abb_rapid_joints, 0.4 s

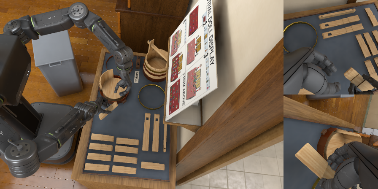R joints 112 36 -125 112 88 -23 -60, 530 -50 138, 72 8 -69, -40 86 -32, 26, tips 13 19 104, 20 58 105, 6 58 105, -8 34 48, -18 34 43. L joints 103 23 -107 70 121 -66 64, 575 21 194, -52 -53 -66, -76 -6 65, 20, tips 12 -23 104, 20 -55 106, 6 -56 105, -9 -34 56, -18 -33 50. Torso joints 619. Base. Camera 669 -495 1183, 2 46 -89, 99 8 6
T_ROB_R: MoveAbsJ [112.4,36.4,-125.2,111.6,88.0,-22.6,-59.8], vmax, fine, tool0;
T_ROB_R: g_MoveTo 26.1;
T_ROB_R: Set_thumb [12.8,19.3,104.4];
T_ROB_R: Set_index [19.7,57.6,105.0];
T_ROB_R: Set_middle [5.7,58.5,105.3];
T_ROB_R: Set_ring [-7.9,34.4,48.3];
T_ROB_R: Set_little [-17.9,33.7,43.4];
T_ROB_L: MoveAbsJ [103.2,22.7,-107.1,70.1,121.4,-65.8,63.6], vmax, fine, tool0;
T_ROB_L: g_MoveTo 20.1;
T_ROB_L: Set_thumb [12.2,-22.9,104.3];
T_ROB_L: Set_index [19.5,-55.5,105.5];
T_ROB_L: Set_middle [5.6,-55.7,105.2];
T_ROB_L: Set_ring [-8.6,-33.7,55.7];
T_ROB_L: Set_little [-18.2,-32.5,50.1];
Set_torso [619.5];
Set_base [0.0,0.0,0.0];

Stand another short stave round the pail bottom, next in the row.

T_ROB_R: MoveAbsJ [114.6,35.0,-125.4,113.6,78.8,-21.7,-56.9], vmax, fine, tool0;
T_ROB_R: g_MoveTo 11.4;
T_ROB_R: Set_thumb [13.8,31.9,101.5];
T_ROB_R: Set_index [19.0,51.4,103.4];
T_ROB_R: Set_middle [5.5,52.0,103.3];
T_ROB_R: Set_ring [-8.9,35.4,47.2];
T_ROB_R: Set_little [-17.7,34.3,43.3];
T_ROB_L: MoveAbsJ [100.6,20.6,-105.4,66.4,124.0,-66.1,63.8], vmax, fine, tool0;
T_ROB_L: g_MoveTo 20.0;
T_ROB_L: Set_thumb [12.2,-22.1,104.3];
T_ROB_L: Set_index [19.5,-55.4,105.5];
T_ROB_L: Set_middle [5.7,-55.6,105.3];
T_ROB_L: Set_ring [-8.7,-34.1,55.1];
T_ROB_L: Set_little [-18.0,-32.4,50.3];
Set_base [-0.1,0.0,0.0];
